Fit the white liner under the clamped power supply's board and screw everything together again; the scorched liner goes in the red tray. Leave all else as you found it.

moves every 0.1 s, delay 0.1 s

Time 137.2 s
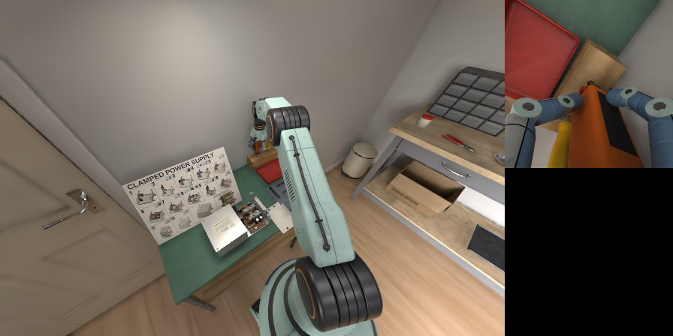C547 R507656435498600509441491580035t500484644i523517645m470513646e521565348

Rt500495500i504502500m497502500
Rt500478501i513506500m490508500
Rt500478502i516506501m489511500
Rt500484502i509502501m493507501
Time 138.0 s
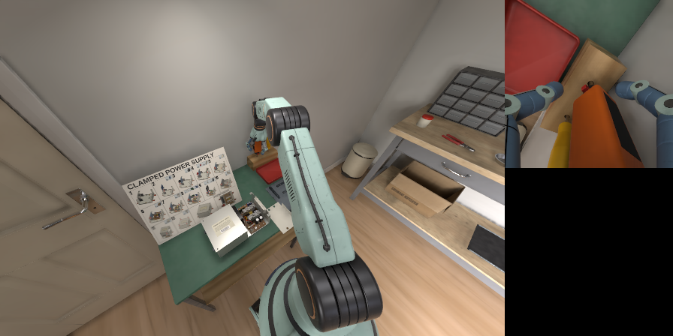C547 R507657434498600509441491580067t500460647i535521647m462522647e521565348

hold
hold
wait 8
R500484500
R500467500
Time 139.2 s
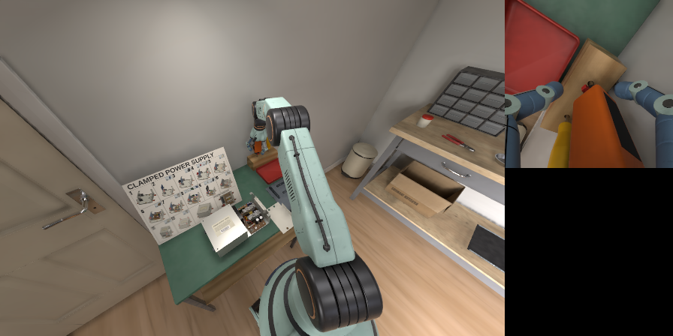C547 R507656434498600509441492580064t500460647i535520647m465520647e521565348

R500453500
R500447500
R500450500
R501460500
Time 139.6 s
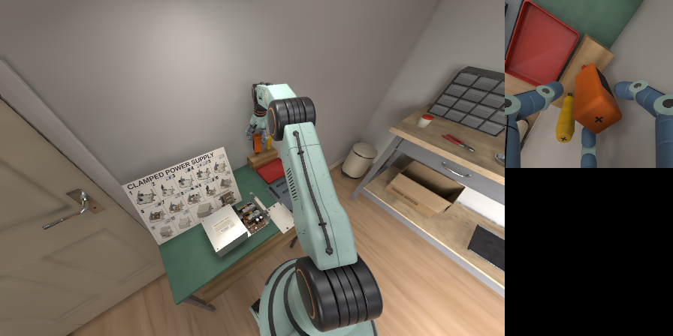C547 R507635434498600509441491580064t500460647i535520647m465520647e522558345

R500477500
R500493500
hold
hold
B499501500
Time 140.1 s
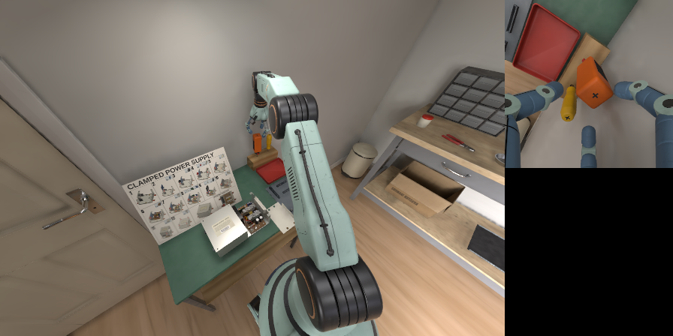C547 R507626434498600509441491580064t500460647i535520647m465520647e522555343

B496504500
B492509500
B487514500
B483519500
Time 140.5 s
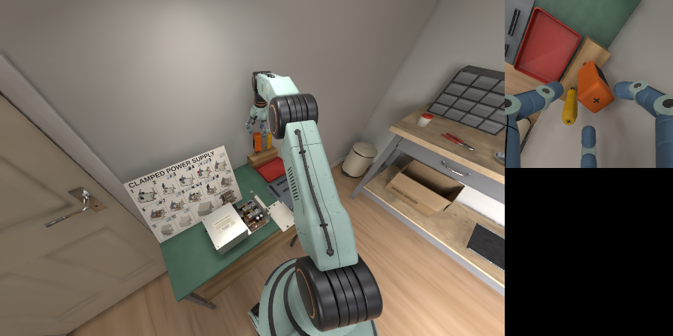C547 R507627434498600509441492581064t500460647i535520647m465520647e522555344

B479523499
B476526499
B472530500
B470532500
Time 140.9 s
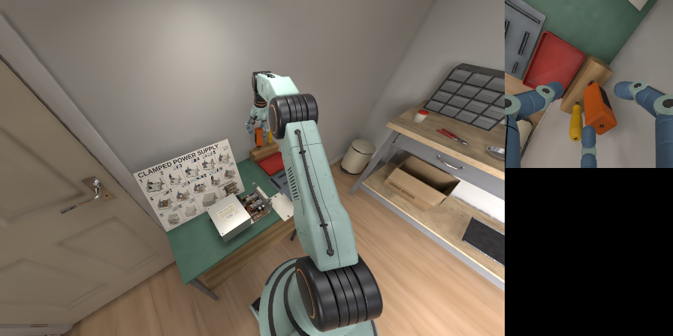C547 R507627434498600509441492580064t500460647i535520647m465520647e523555345

B468534499
B468536499
B467537500
B466537500
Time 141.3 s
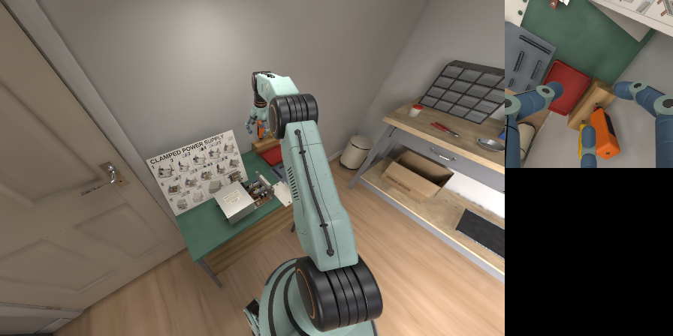C547 R507627434498600509441491580064t500460647i535520647m465520647e523555346

B466537499
B467536499
B469533500
B471531500
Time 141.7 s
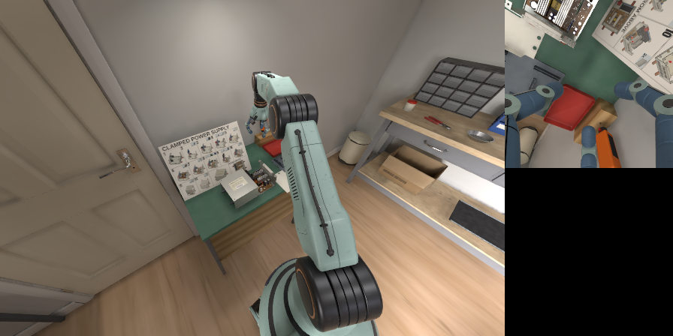C547 R507626434498600509441491580064t500460647i535520647m465520647e523555347

B473529500
B476525499
B480522499
B484518500
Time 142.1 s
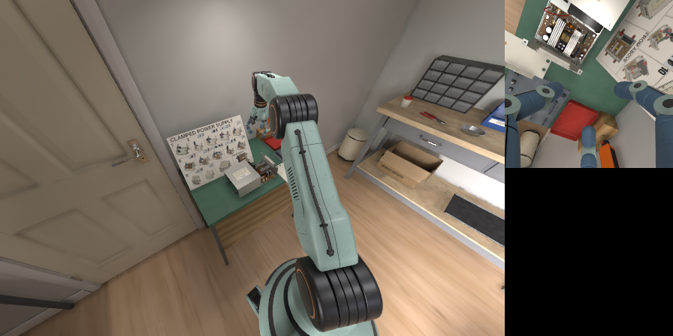C547 R507626434498600509441491580064t500460647i535520647m465520647e523555346

B488513500
B492508500
B496504500
hold
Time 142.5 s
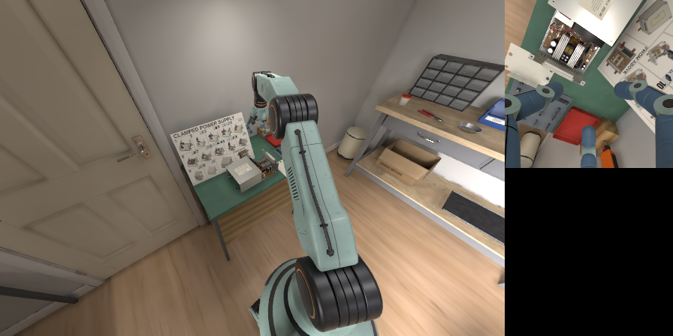C547 R507626434498600509441491580064t500460647i535520647m465520647e522555344

hold
hold
hold
hold
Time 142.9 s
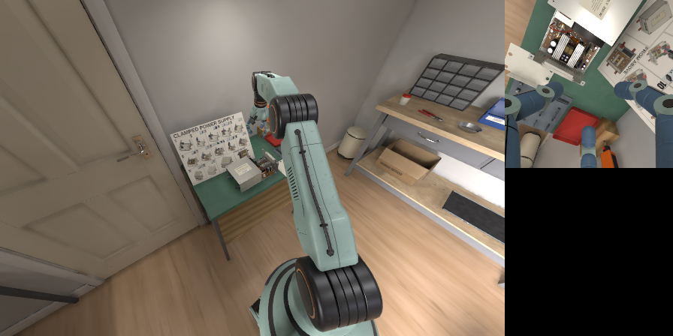C547 R507627434498600509441492580064t500460647i535520647m465520647e522555343

R501504498500509501500t500510500i491495500m509495500
R502508497500520502500t500512500i489494500m511494500
R503511496501528502500t500512500i489494500m511494500
R504512495501532502500t500508498i490494497m510494497
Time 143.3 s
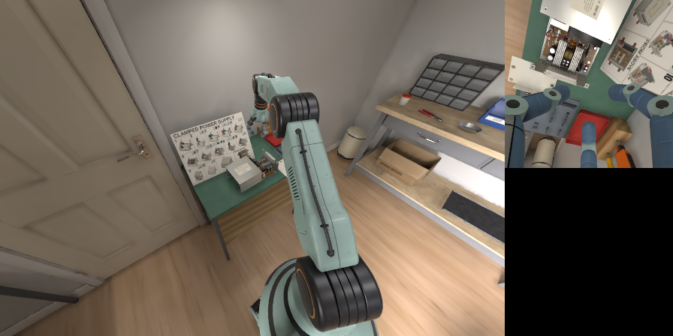C547 R508629433498600510459490591046t500470647i527516647m473516647e522554343

R504514494501535503500t500503500i497498500m503498500
R504514494501537504500t500510496i489493495m512493495
R505514494501537504500t500500501i500500501m500500501
R505514494501537504500t500498501i503501501m498502501
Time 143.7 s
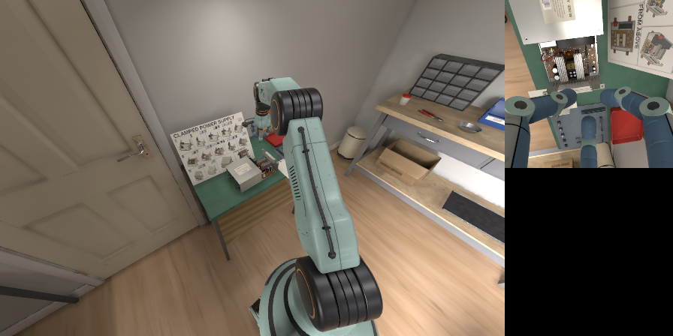C547 R509635431499599512511488599025t500479645i517510644m483510644e523551341

R504514494501537504500
R504514494501537505500
R504514494502537505500t500499500
R504515494502537505500m499500500
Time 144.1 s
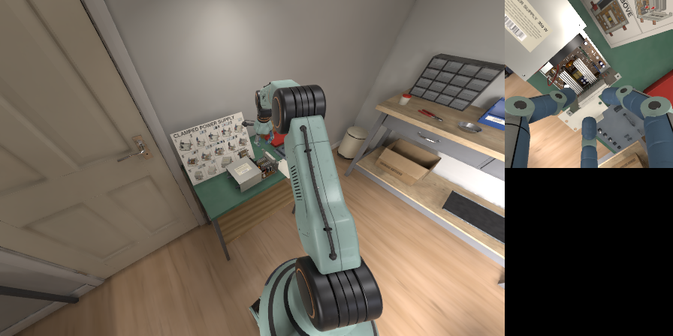C547 R511641429499599514563490577035t500475647i522512646m478513646e523549340

R504514494501536505500
R504514494501536505500
R504514494502537505500
R504514494502537506500
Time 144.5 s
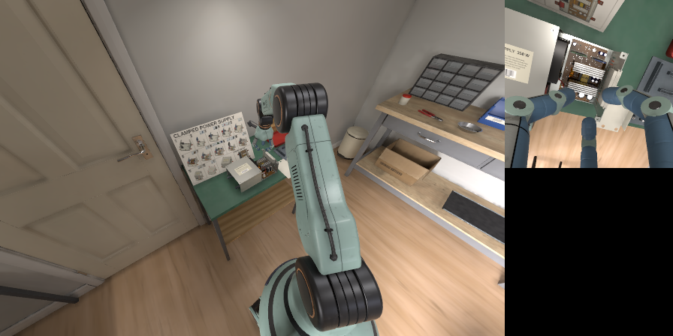C547 R513648426500599517595495532036t500474646i522512646m478513646e524547339

R504514494502536506500
R504515495501536506500
R504514495501536506500
R504514494502536506500
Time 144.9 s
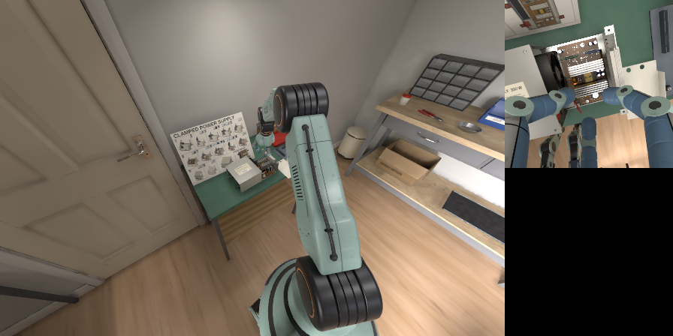C547 R515654424501598519597504477036t500474646i522512646m478513646e524547339

R504514493502536507500
R504513494502534507500
R504512496502530506500
R503509497501522504500
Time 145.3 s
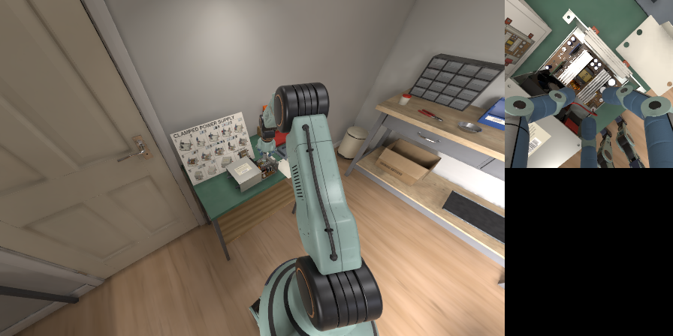C547 R517660421501598521572514432036t500474646i522512646m478513646e524547339

R501505498501512502500
hold
R500500500500501500500
hold
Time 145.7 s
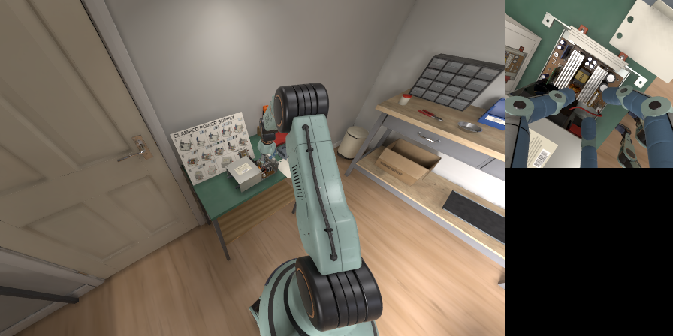C547 R517662421502597523559517421036t500474646i522512646m478513646e524547339

hold
R501513500
R502526501
R502530501
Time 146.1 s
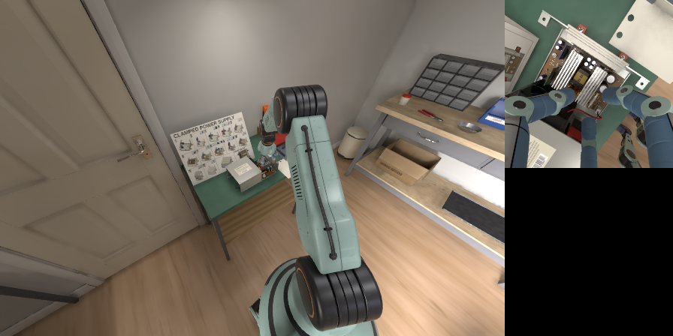C547 R518666421502597522559517421036t500474646i522512646m478513646e524549340

R501527501500499500500
R501520500
R501514499
R500507499
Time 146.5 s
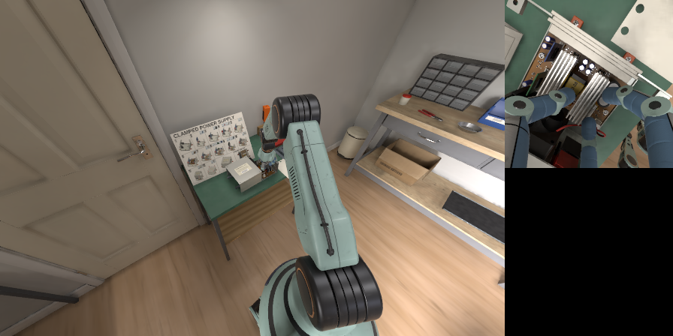C547 R518676421502598522560517422036t500474646i522512646m478513646e524556344

R500503500
hold
R500500500m499501501
Rt500505500i496498500m504498500
hold
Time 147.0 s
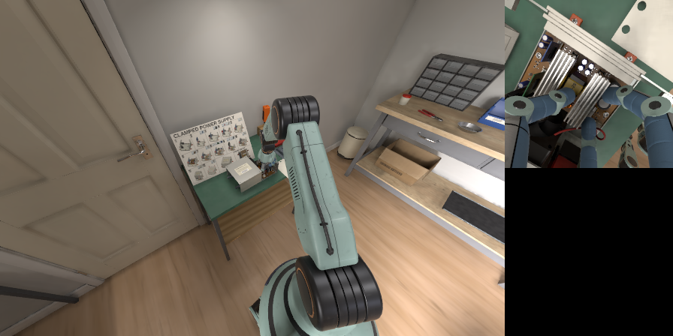C547 R518678421502598522560517422036t500474646i522512646m477513647e524557345

Rt500505500i496498500m505498500
Rt500499500i496498500m504498500
Rt500499500i496498500m504498500
Ri495497500m504498500
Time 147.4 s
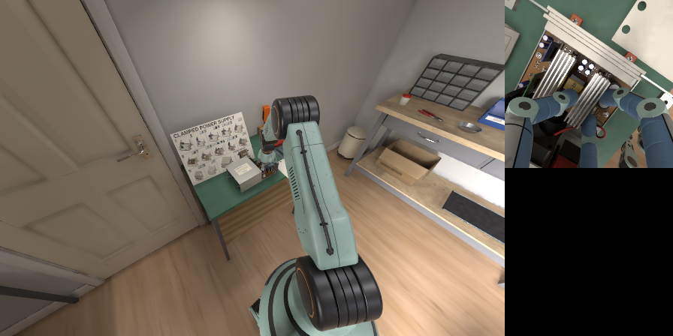C547 R518677421502598522560517422027t500477647i518511647m483510647e524557345

Ri495497500m504498500
Ri495497500m499500500
Ri494496499
Ri494495499
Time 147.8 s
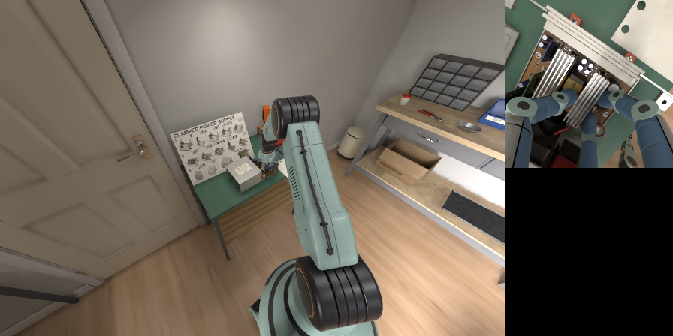C547 R518677421502598522560517422023t500477647i514510648m484509647e524557345

Ri494495499
Ri494495499
Ri493494499
Ri492494498
Ri492493498
Ri491493497
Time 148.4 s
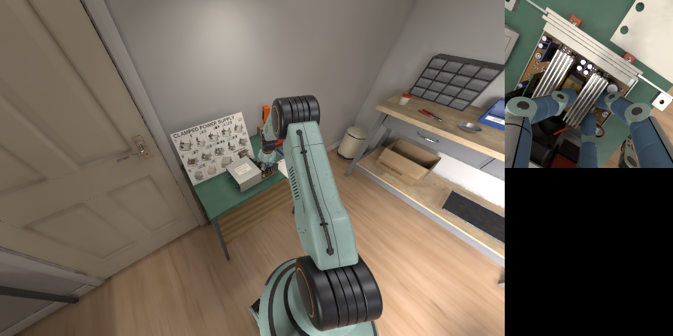C547 R518677421502597522560517422022t500476647i511508650m483509647e524556345

Ri490492497
Rt500502499i493494496m501500499
Rt500514494i479486485m516492492
Rt500526487i467478470m528484480
Rt500532481i462474460m533481472
Ri467475464m529482475
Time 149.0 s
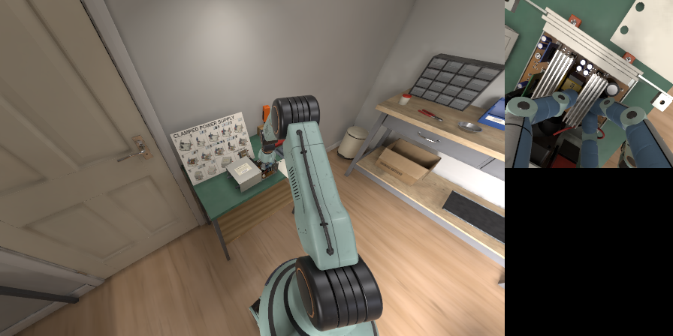C547 R518677421502598522560517422011t500478646i502507646m491507643e524557344

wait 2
R499499500
R499497500
R499496500
R499495499
hold
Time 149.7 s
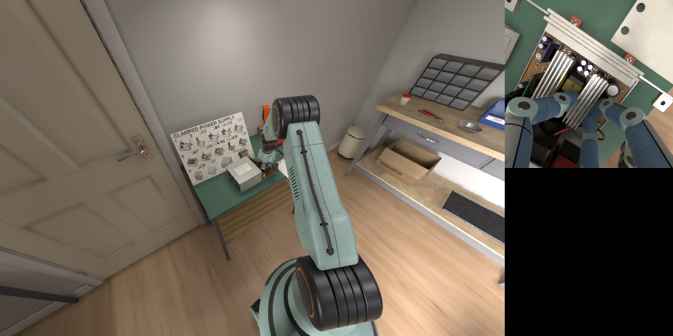C547 R518677421502598522560517422010t500479646i501507646m491507643e524556344

hold
hold
R500498500
R500496500
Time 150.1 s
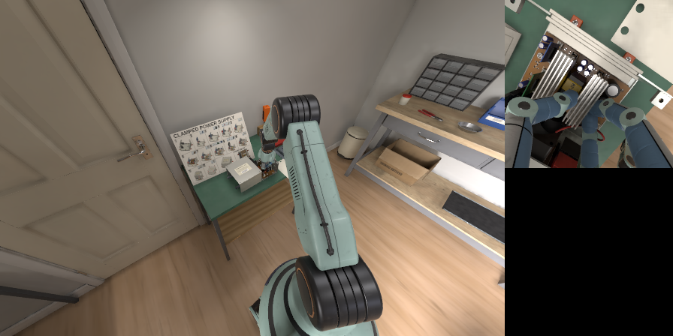C547 R518676421502598522560517422010t500479646i501507646m491506643e524556344

R499494500
R499494500
hold
hold
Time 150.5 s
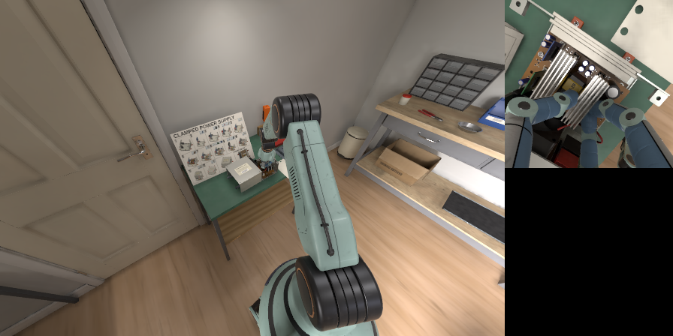C547 R518675421502598522560516422010t500479646i500507645m490506643e524555344

hold
R503490500501497501500
R505481500502494502500
R504475500501495501500
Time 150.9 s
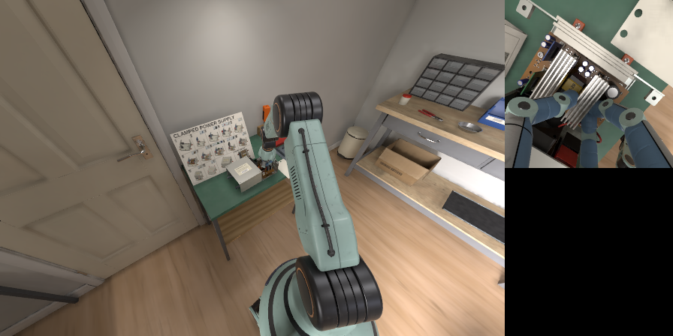C547 R519672421500597523562518424010t500479646i500507645m490506643e525554343

R501474500
R498474500
R498475499
R497475499500499501500
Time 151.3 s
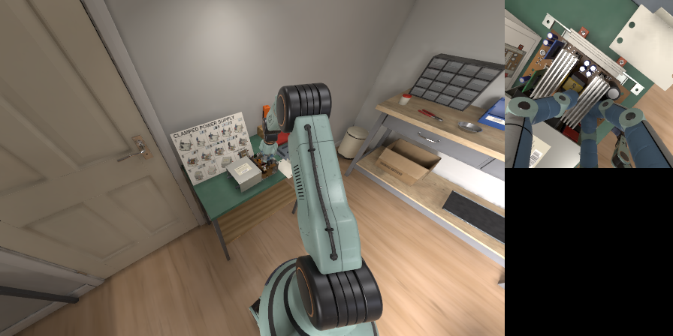C547 R519661421499597523564518426010t500479646i500507645m490506643e526548339

R496476499500497501500
R492484500500488500500
R488492501500479500500
R486496501500476500500
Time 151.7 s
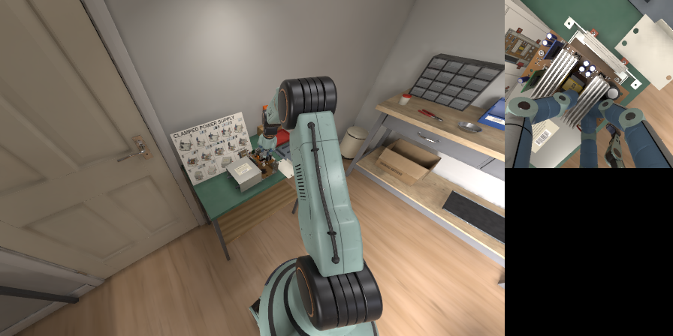C547 R516653421496597523574518435010t500479646i500507645m490506643e526543336

R484497501500475500500
R482498501499475500500
R480498502499475499500
R479499504499475499500
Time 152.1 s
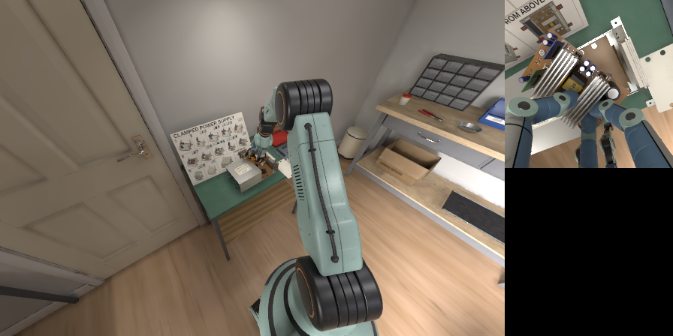C547 R509653422490598519593516466010t500479646i500507645m490506643e525545337

R478499504500474499500
R478500504500475500500
R478500504500475500500
R478500504500475500500
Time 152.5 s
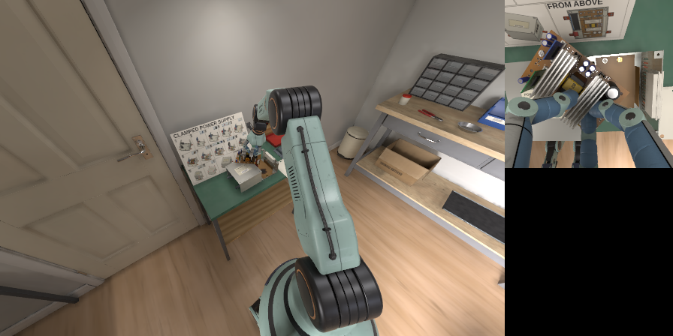C547 R499653423485598514599514504010t500479646i500507645m490506643e521549339

R479500504500475500500
R481500504501478500500
R484500503501482501500
R490499502500489501500
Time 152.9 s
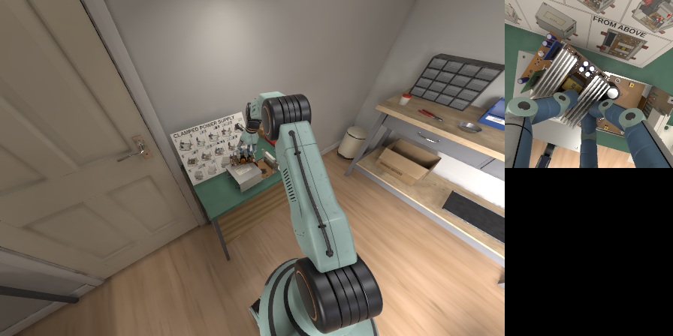C547 R490654425482598509592513538010t500479646i500507645m490505643e518555342

hold
hold
hold
hold
R500503499502499501500
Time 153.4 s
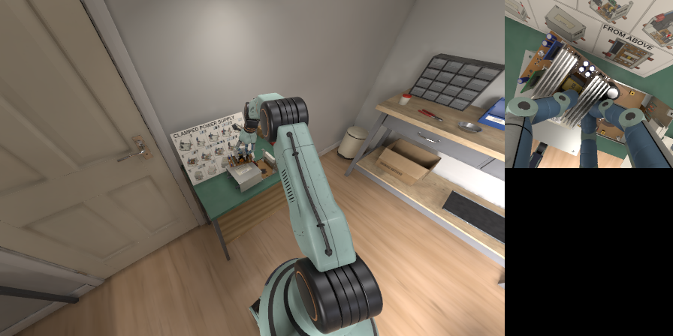C547 R488654425482598507589514544010t500479646i500507645m490505643e517557343

R500507498503497501500
R500508498502498500500
R500507500501499500500
R500505500
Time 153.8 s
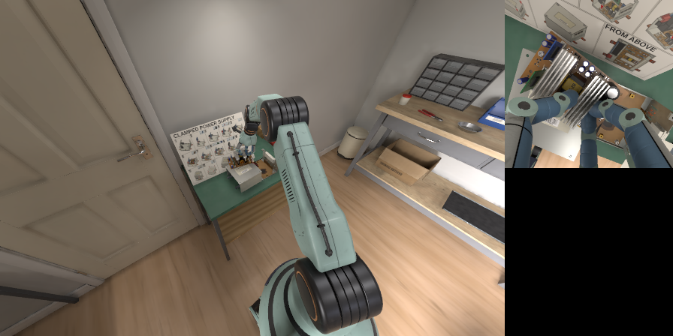C547 R488656425481598510588512546010t500479646i500507645m490505643e517557343

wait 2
R500500500t500526486i472479472m526485480
Rt500512495i487490490m512493493
Rt500499500i501500500m500500501
Rt500497500i502501500m498501500
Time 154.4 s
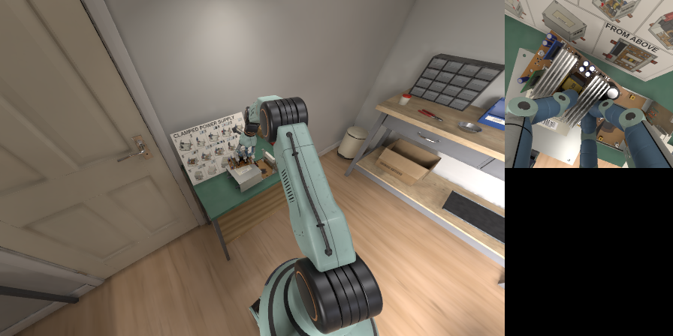C547 R488658425481598510588512547012t500478646i500507646m490506644e517558344

Rt500496500i504502500m496502500
Rt500493500i515505500m493504501
Ri519507500m492505502
Rt500499500i520507500m493504502
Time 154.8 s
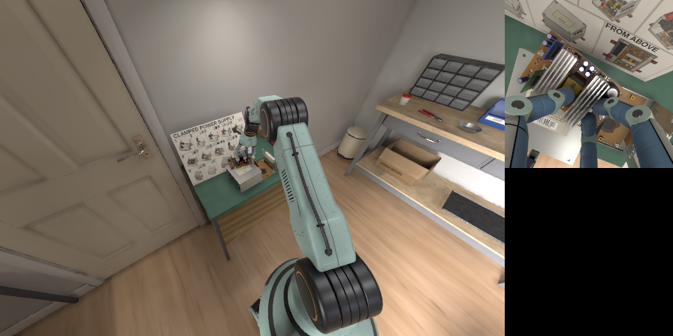C547 R488658425481598510588512547024t500472646i508511646m485509644e517558344

Rt500504500i511502500
R500500499500502499500t500505500i504499501
R500501498499505499500m499501501
R500501498499506499500i499498500
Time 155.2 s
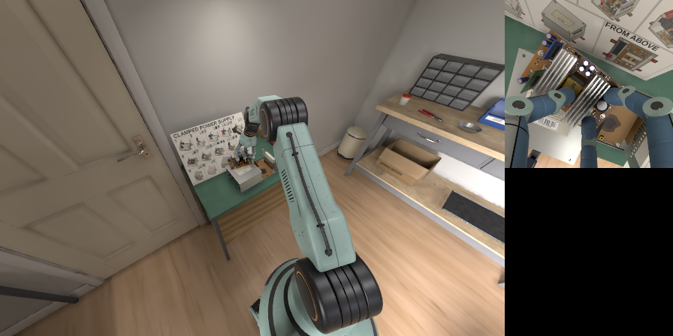C547 R488658425482598510589512545035t500474646i523514646m479512646e517557343

R500500499499506499500i499499500
R500500499499504500500
hold
R500500500
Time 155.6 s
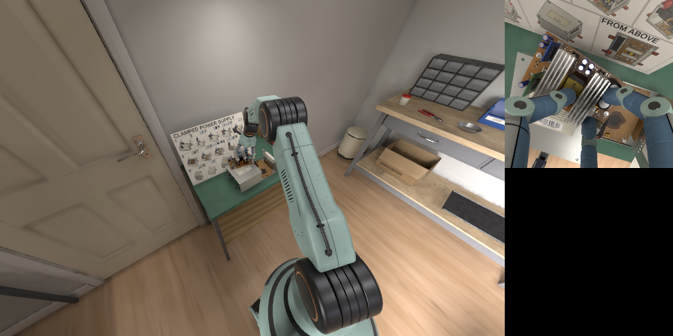C547 R488658424483598510592512538034t500475646i522513647m479512647e516557343

hold
R500499500t500496500i503502500m496502500
R500486500t500484500i514508500m486508500
R500470500500499499500t500481500i517509500m483510500
R508474502501491496500
R519490505503481493500
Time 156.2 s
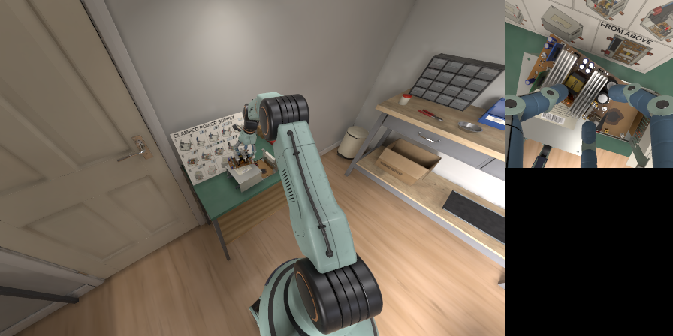C547 R488652424483598510591512539059t500462647i532519647m468518647e516554341

R527504508503474491500
R529509509503471490500i501501500
R530512509502470490500
R529512508501471490500
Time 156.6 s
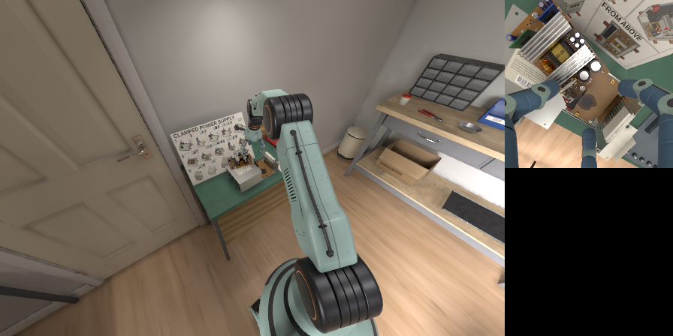C547 R499651427492599510572499569073t500455646i539522647m461523647e519555343

R529512508501471489500
R530511509500470489500
R530512509499471489500
R529512508498472490500
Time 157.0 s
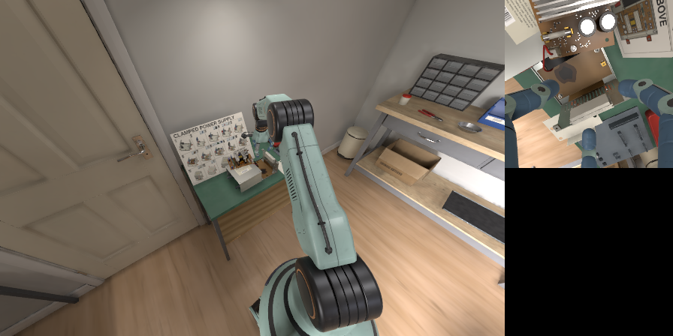C547 R512656431504599510534490594074t500455646i539522647m461523647e522560346

R525510507498475491500
R520508506498480492500
R512505504499488495500
hold
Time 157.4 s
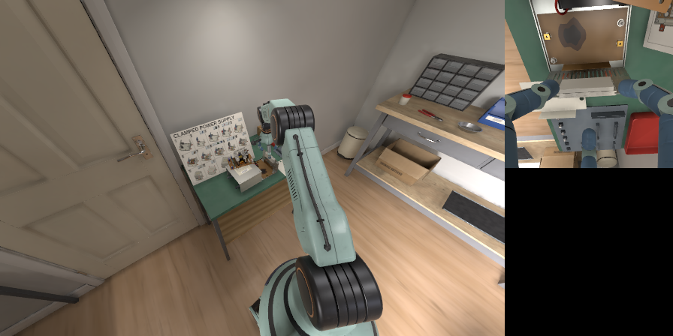C547 R523661434514599509496491600074t500455646i539522647m461523647e524565349

hold
R500500500500500500500
R500500500
R500501500
R499512499
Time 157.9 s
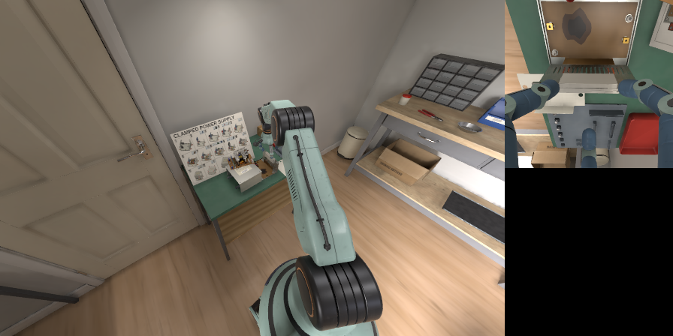C547 R525661434515598510491491599074t500455646i539522647m461523647e525566349

R499527499
R500539499
R501543500
R502540501
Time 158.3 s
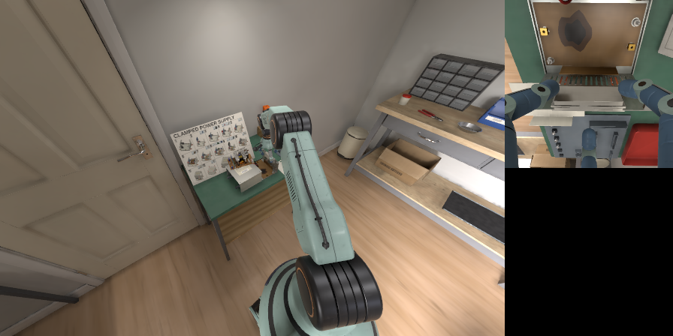C547 R525672434515598510492492599074t500455646i539522647m461523647e524571351

R502534502
R504521503
R506508504
R505499502
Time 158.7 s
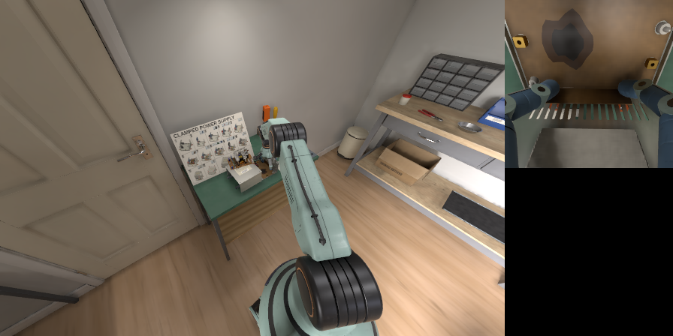C547 R526686435515598509492492599074t500455646i539522647m461523647e525582354

R502495501501500499500
R501493501502500498500
R501492501502500498500
R502493501501500498500
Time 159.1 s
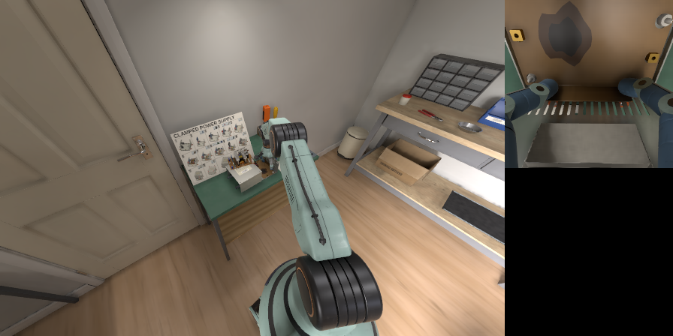C547 R527685436516598511492490599075t500454647i540521647m461523647e525580354

R502494501501500498500t500502500i498502500
R501496500t500503500
R500499499
R500502499t500503500i497503500
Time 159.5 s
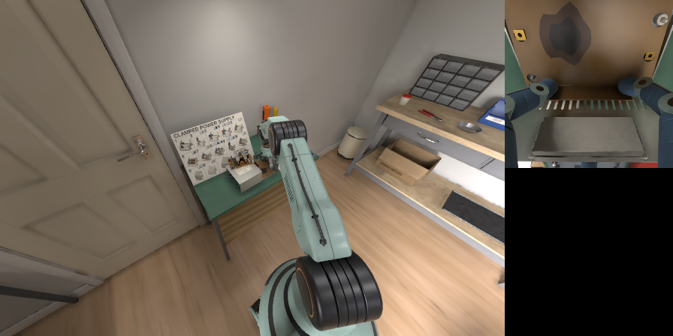C547 R526683435518598512492489599075t500453647i540521647m461523647e524578353

R500504500499499501500t500503500
R502503502
R505500504501500499500
R506499504
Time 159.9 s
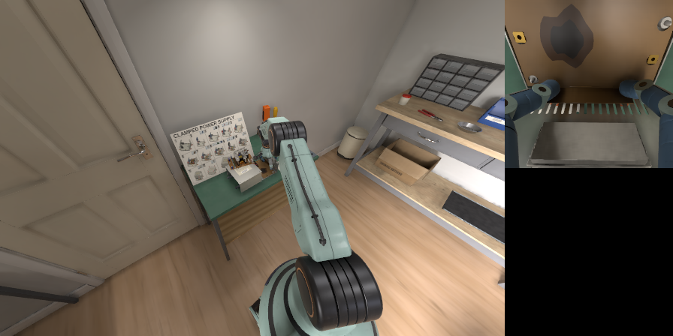C547 R526684435517598511492490599074t500456647i539524647m461523647e524580353

R506499504i497501499
R506498504501500499500t500503499
R506496503501499498500i496502499
R505495503501499498500
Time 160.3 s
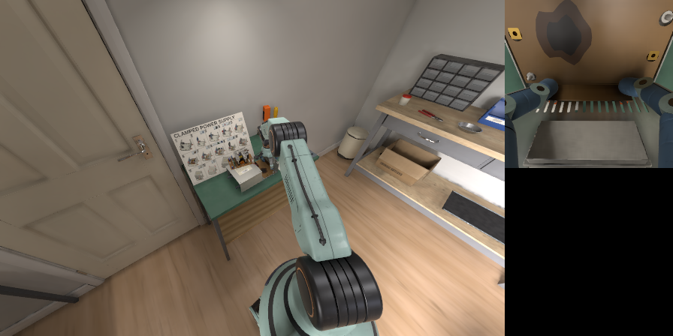C547 R527684436518598512493489599076t500453647i541521646m461523647e525580354

R505494503i494501499m503498499
Rt500501500i499500500m499500500
R501498500i499500501m499500500
R498498498
